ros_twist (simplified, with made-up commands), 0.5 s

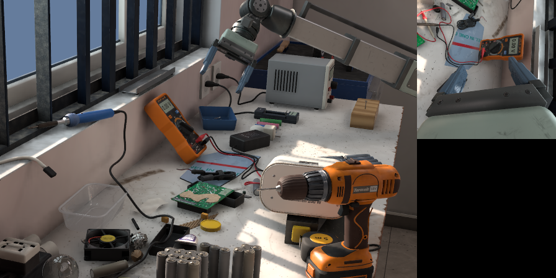R 759 502 193, 18 64 -75, 86 27 44, 94. Camera 292 2182 605, 27 -91 -31, -95 -30 5

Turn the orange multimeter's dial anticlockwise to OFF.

twist: {linear: {x: -0.001, y: 0.033, z: -0.004}, angular: {x: -0.21, y: -0.37, z: 0.22}}
gripper: {position: 0.054}
